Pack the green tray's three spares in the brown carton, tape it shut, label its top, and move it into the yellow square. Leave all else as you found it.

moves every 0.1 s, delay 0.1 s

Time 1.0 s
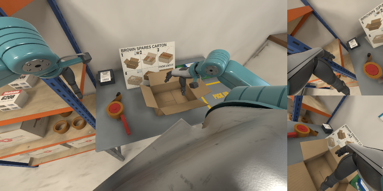C552 R540606343500600500439500580096t515488623i521606624m504606625e612577284 L436576317500600500560500420096t515512623i521394624m504394625e397539248 E463553

hold
B499497501
B497490502
B495481504
B492471506
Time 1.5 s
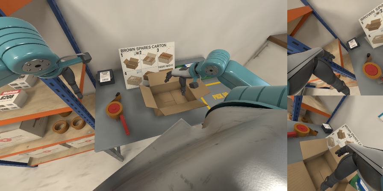C552 R540606343500600500440500580096t515488623i521606624m504606625e613577284 L436577317500600500560500420096t515512623i521394624m504394625e397539248 E463553

B490462508
B488454509
B486448511
B485443512
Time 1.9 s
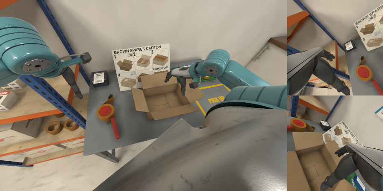C552 R540606343500600500439500580096t515488623i521606624m504606625e609577282 L436577317500600500560500420096t515512623i521394624m504394625e394539247 E463553

B484439513
B483436513
B483436513
B483437513
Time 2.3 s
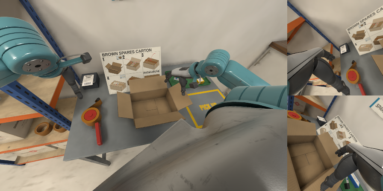C552 R540606343500600500439500580096t515488623i521606624m504606625e612577284 L435576317500600500560500420096t515512623i521394624m504394625e396539248 E463553

B484439513
B485442512
B486447511
B487453510
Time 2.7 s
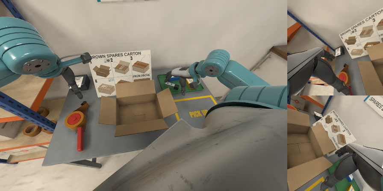C553 R540606343500600500439500580096t515488623i521606624m504606625e612577283 L435576317500600500560500420096t515512623i521394624m504394625e396539248 E463553

B489461509
B492469507
B494478504
B496488502
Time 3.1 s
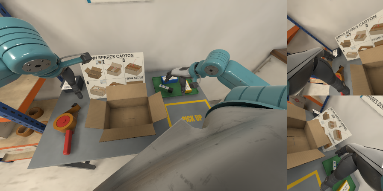C553 R540606343500600500439500580096t515488623i521606624m504606625e612577283 L435576317500600500560500420096t515512623i521394624m504394625e396539248 E463553

hold
hold
hold
hold
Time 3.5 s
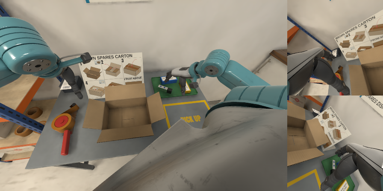C552 R540606343500600500439500580096t515488623i521606624m504606625e612577283 L436577317500600500560500420096t515512623i521394624m504394625e397539248 E463553

hold
hold
hold
R506503507500508501500t500504501i500496501m500496500
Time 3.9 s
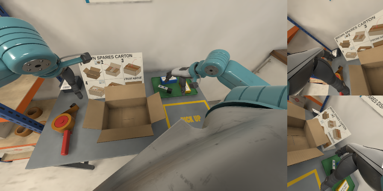C552 R540606343500600500439500580096t515488623i521606624m504606625e612577284 L436577317500600500560500420096t515512623i521394624m504394625e397539248 E463553

R514506515501515502500t500510501i500490501m500490500
R517508518501518502500t500508501i500493501m500488500
R516507518501519502500t500506500i500495500m500495500
R515507518501519502500t500501500i500500499
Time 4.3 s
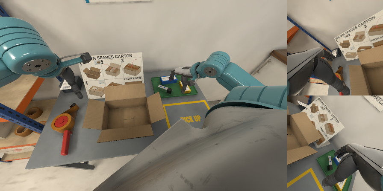C552 R546609350497600501461498592083t515497624i521596626m504595625e610581281 L436576317500600500560500420096t515512623i521394624m504394625e397539248 E463553

R515507518501518502500t500510501i500494501m500498500
R516508518501518503500t500502500i500498500
R516507518501519503500t500507501i500495501
R516507517500519502500t500515500i500489500m500494500
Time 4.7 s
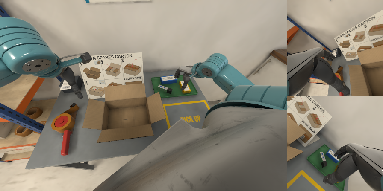C552 R553612358494600504488496599075t515503625i521592626m504594625e608585281 L436576317500600500560500420096t515512623i521394624m504394625e397539248 E463553

R515507517500518502500t500497500i500501500m500499500
R516508518501518502500i500505499m500501500
R516508518501519502500t500490499e494506507
R516507517501519502500
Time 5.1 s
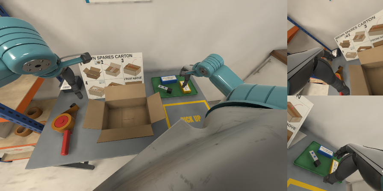C552 R559615365491599506515496599076t515501625i521593625m504593625e605588283 L436576317500600500560500420096t515512623i521394624m504394625e397539248 E463553

R515506517501518502500
R512506514501515501500
R510505511501512501500
R509504510501511501500
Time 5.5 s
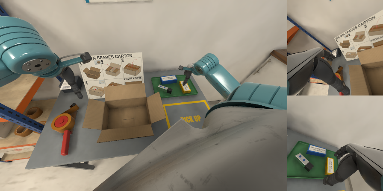C552 R565617371491599509537495593078t515500624i521593625m504593625e601591286 L436576317500600500560500420096t515512623i521394624m504394625e397539248 E463553

R508504510500510501500
R508505510500510501500
R508505509501510501500
R508506508501510501500
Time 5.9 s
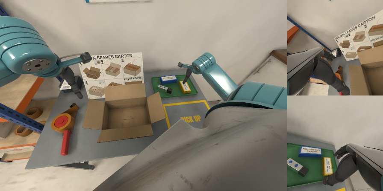C552 R568619376490599511551496586078t515500624i521593625m504593625e599593289 L436576317500600500560500420096t515512623i521394624m504394625e397539248 E463553

R508506509500511501500
R510508512500514502500
R512511514501517502500
R512513514501518502500
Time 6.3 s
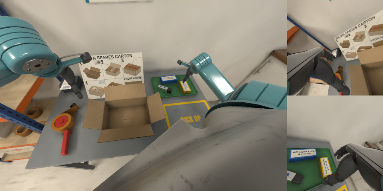C552 R573623381490599513568497573078t515500624i521593625m504593625e594595293 L436576317500600500560500420096t515512623i521394624m504394625e397539248 E463553

R512513513501518502500e488504512
R511514512501517502500
R509515512501517502500
R508516511501516502500
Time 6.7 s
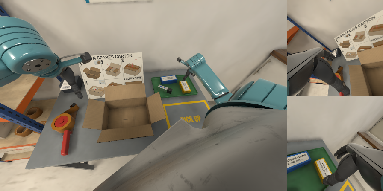C552 R577629386491598517584499553078t515500624i521593625m504593625e588597298 L436576317500600500560500420096t515512623i521394624m504394625e397539248 E463553

R508517510501516501500
R509519509500517502500
R509520510501518502500
R509520510501519502500
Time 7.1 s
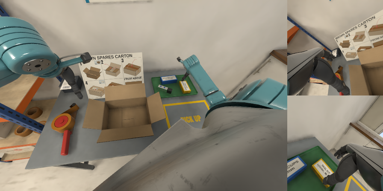C552 R581637391492598520595501531078t515500624i521593625m504593625e581599303 L436576317500600500560500420096t515512623i521394624m504394625e397539248 E463553

R507519509501517502500
R504512506501511501500
hold
hold
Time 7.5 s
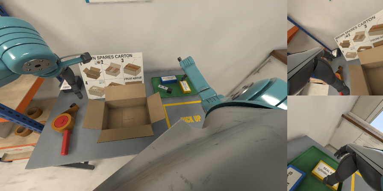C552 R583642393494597522599503514078t515500624i521593625m504593625e575600307 L436576317500600500560500420096t515512623i521394624m504394625e397539248 E463553

hold
hold
R497513498
R495526497
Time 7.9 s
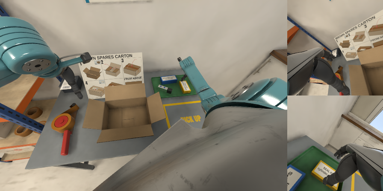C552 R583644393494597522599503514078t515500624i521593625m504593625e575600307 L436576317500600500560500420096t515512623i521394624m504394625e397539248 E463553

R495531498
R497528499e495502500
R499525500
R500521500
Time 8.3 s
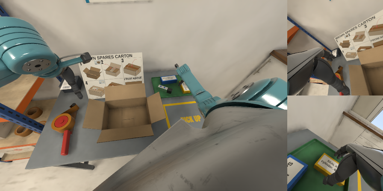C552 R582657392494597522599503514078t515500624i521593625m504593625e572602306 L436577317500600500560500420096t515512623i521394624m504394625e397539248 E463553

R500513500
hold
hold
Rt500502500i500496500m500497500
Rt500508500i500491500m500492500
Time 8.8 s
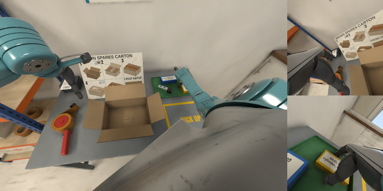C552 R582660393494597522599503514077t515501624i521592625m504593625e571602306 L436577317500600500560500420096t515512623i521394624m504394625e397539248 E463553

Rt500512500i500487500m500488500
Rt500511500i500487500m500488500
Rt500510500i500488500m500488500
Rt499500500i500493500
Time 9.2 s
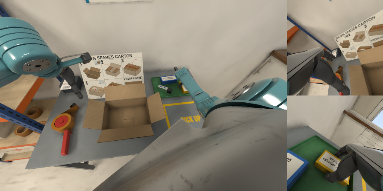C552 R582660393494597522599503514052t515511625i521578626m504578626e571602306 L436577317500600500560500420096t515512623i521394624m504394625e397539248 E463553

Rt501509499i500496499m500500499
Rt501521497i500491498m500499498
Rt502529495i499487497m500496498
Rt502525496i499485498m500494499
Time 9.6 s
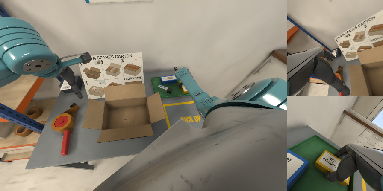C552 R582660392494597522599503514050t515514624i521578625m504579625e571602306 L436577317500600500560500420096t515512623i521394624m504394625e397539248 E463553

Rt502527495i499480497m500489499
Rm500489498
hold
R500497500
R500479500500499500500
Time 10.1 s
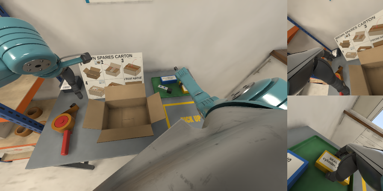C552 R582660392494597522599503514049t515513624i521578626m504578625e571602306 L436577317500600500560500420096t515512623i521394624m504394625e397539248 E463553

R501460500500497500500
R504453501500492500500
R508457501499487499500
R510461501499483499500e529488494
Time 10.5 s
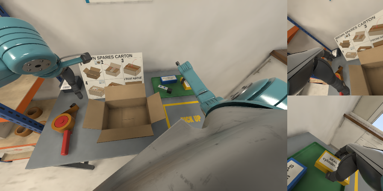C552 R583644393492597522597503522049t515513624i521577626m504578625e579600304 L436577317500600500560500420096t515512623i521394624m504394625e397539248 E463553

R510463502500481500500e530486493
R510464502500481500500e528485493
R509465501500481499500
R506468499500481499500
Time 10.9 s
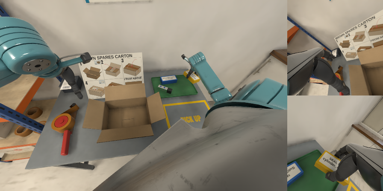C552 R587628393488598519588501548049t515513624i521577626m504578625e590594302 L436576317500600500560500420096t515512623i521394624m504394625e397539248 E463553

R502472497500481500500
R496477494500481500500
R491481492500481500500
R486485489500481499500
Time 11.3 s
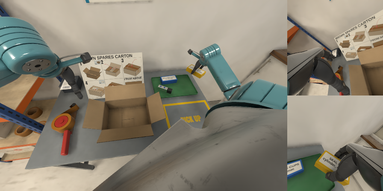C552 R586617391484598515571501571049t515513624i521577626m504578625e597590298 L436576317500600500560500420096t515512623i521394624m504394625e397539248 E463553

R481490486500481499500
R476495483500481500500
R472498481500481500500e507500485
R470500480500481500500
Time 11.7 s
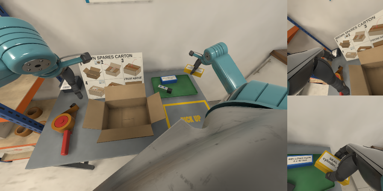C552 R576613383482598510545499589049t515513624i521577626m504578625e600590292 L436576317500600500560500420096t515512623i521394624m504394625e397539248 E463553

R470501479500481500500
R470500479500481500500
R469499480500481500500
R469500480500481500500
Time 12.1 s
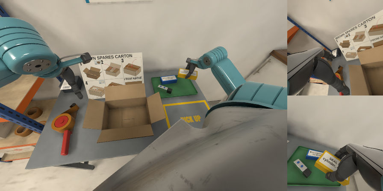C552 R562613374480598505518499598049t515513624i521577626m504578625e601590287 L436577317500600500560500420096t515512623i521394624m504394625e397539248 E463553

R469501480500481499500
R469500480500481499500
R469500480499481500500
R470500480499481500500
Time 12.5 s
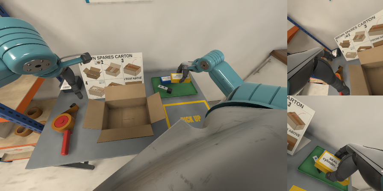C552 R551613367481598500493498600049t515513624i521577626m504578625e603590286 L436577317500600500560500420096t515512623i521394624m504394625e397539248 E463553

R470500480500481500500
R469499480500481500500
R469499480500481500500e504492509
R469499480500481500500e503492511
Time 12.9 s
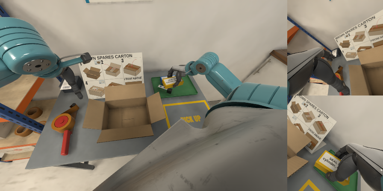C552 R538613358482598495466499594049t515513624i521577626m504578625e604588288 L436577317500600500560500420096t515512623i521394624m504394625e397539248 E463553

R469500480500481500500
R469500480500481500500
R469500480500481499500
R469499480500481499500
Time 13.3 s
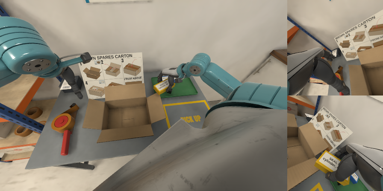C552 R524613349486599491441499581049t515513624i521577626m504578625e603585295 L436576317500600500560500420096t515512623i521394624m504394625e397539248 E463553

R469499480500481500500
R469500480500481500500
R469500480500481500500
R469500480500481500500
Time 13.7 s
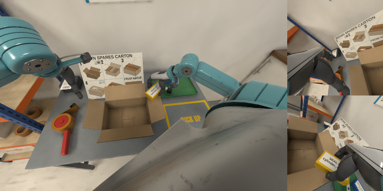C552 R511613340490599488421500561049t515513624i521577626m504578625e599582305 L436576317500600500560500420096t515512623i521394624m504394625e397539248 E463553

R469500480500481500500
R474500484500484500500
R479500487499487500500
R482501488499488500500
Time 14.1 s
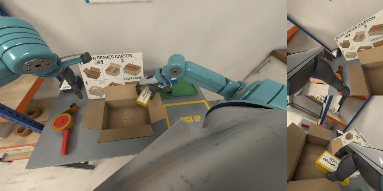C552 R500613332495599486408500539049t515513624i521577626m504578625e591584312 L436576317500600500560500420096t515512623i521394624m504394625e397539248 E463553

R482502488500488500500
R480505487500486500500
R479509487500483500500
R483514489500482500500
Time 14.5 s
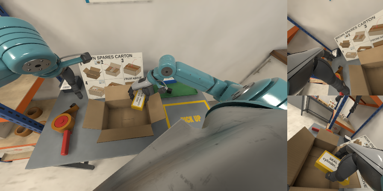C552 R492615327498599485402501520049t515513624i521577626m504578625e582588316 L436576317500600500560500420096t515512623i521394624m504394625e397539248 E463553

R489519493500483500500
R495526497500484500500
R498530499500484500500
R499520500500489500500
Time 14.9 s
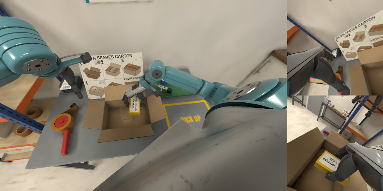C552 R488625324502599485400502494049t515513624i521577626m504578625e577591316 L436576317500600500560500420096t515512623i521394624m504394625e397539248 E463553

R500507500
hold
hold
R505522501
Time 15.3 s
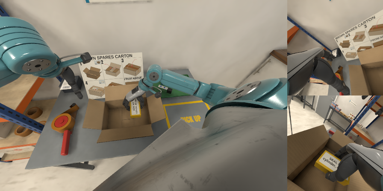C552 R488628324503599485401501487049t515513624i521577626m504578625e577592316 L436576317500600500560500420096t515512623i521394624m504394625e397539248 E463553

R509545502500499500500
R508555501
R504553501
R501545500
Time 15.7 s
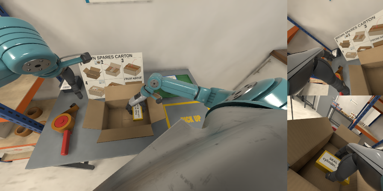C552 R490646325503599485401501486049t515513624i521577626m504578625e578596311 L436576317500600500560500420096t515512623i521394624m504394625e396539248 E463553

R500533500t503527495i500481496m500491499
R500518500
hold
hold
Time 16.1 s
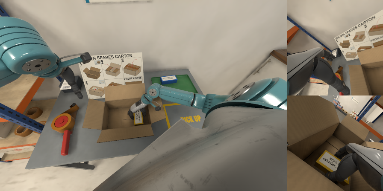C552 R491658325503599485401501487049t515513624i521577626m504578626e576599309 L436576317500600500560500420096t515512623i521394624m504394625e397539248 E463553

hold
R500500500t501514499i500490499m500496499
Rt499500500i500499500m500499500
Rt500499500i500501500m500501500
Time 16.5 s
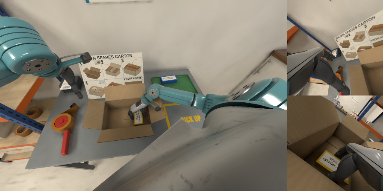C552 R490658325503599485401501487050t515512625i521578626m504578626e576599308 L436576317500600500560500420096t515512623i521394624m504394625e397539248 E463553

Rt500499500i500502500m500502500
Ri500502500m500503500
Rt500499500i500503500m500503500
Rt500495500i500507500m500506500
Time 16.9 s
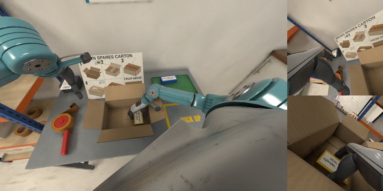C552 R490658325503599485401501487056t515510625i521580626m504581626e576599308 L436576317500600500560500420096t515512623i521394624m504394625e397539248 E463553

Rt500496500i500505500
Rt500499500
hold
hold
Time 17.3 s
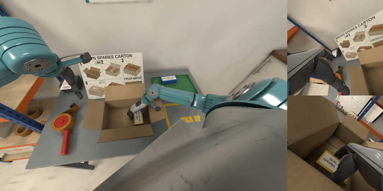C552 R490658325503599485401501487063t515507625i521586626m504586625e576599309 L436576317500600500560500420096t515512623i521394624m504394625e397539248 E463553

Rm500500499
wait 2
R500477500e503496503
R499454500
R498444500
R497445500
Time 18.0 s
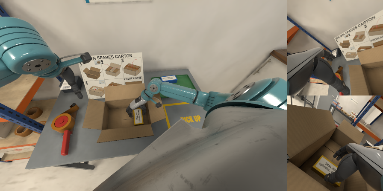C552 R490643325503599485401501487063t515508625i521586626m504586625e578595312 L436576317500600500560500420096t515512623i521394624m504394625e397539248 E463553

R497445502500501499500
R499447504500502499500t500497500i500504500m500504500
R504452510501505500500t500492500i500509500m500508500
R510457516502508501500
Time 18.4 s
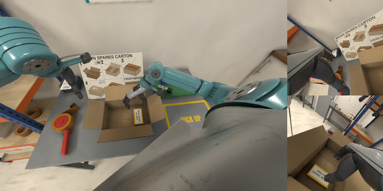C552 R490621327504599487400502491071t515504625i521590626m504590625e579588318 L436577317500600500560500420096t515512623i521394624m504394625e397539248 E463553

R516464523503511501500
R521470528503514500500
R525477532503516500500e522481499
R526482534504517500500
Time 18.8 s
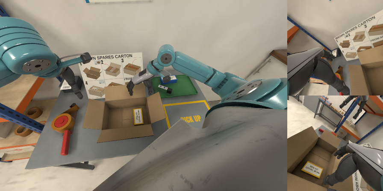C552 R500606340500600491401501514079t515500625i521594626m504594625e587579320 L436576317500600500560500420096t515512623i521394624m504394625e397539248 E463553

R523489530504514500500
R519494525503511500500
R517497523503510500500
R517497524503511500500
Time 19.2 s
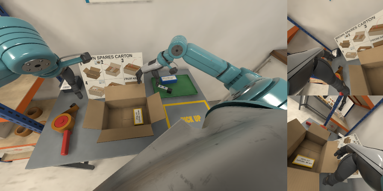C552 R507603350499600496404500529080t515500625i521594626m504594625e594574318 L436576317500600500560500420096t515512623i521394624m504394625e397539248 E463553

R523499531504514500500
R529500539505517501500
R532500542505518501500e510499490
R532500542505518500500
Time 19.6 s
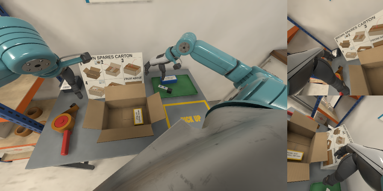C552 R518603366497600502413496550080t515500625i521594626m504594625e599571315 L436576317500600500560500420096t515512623i521394624m504394625e396539248 E463553

R532501542505519500500
R532501542505519500500
R530505540505518500500
R528511537505518500500
